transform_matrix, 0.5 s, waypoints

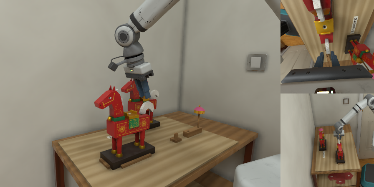R 525 245 1059, 10 -35 -93, 97 25 1, 23. Camera -80 515 1177, 91 -38 -17, -38 -92 2
matrix: -0.230 0.968 0.096 0.525 0.905 0.249 -0.346 0.245 -0.359 0.007 -0.933 1.059; gripper: 0.023

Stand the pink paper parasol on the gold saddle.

matrix: 0.248 0.968 -0.028 0.549 0.959 -0.249 -0.137 0.122 -0.139 0.007 -0.990 1.065
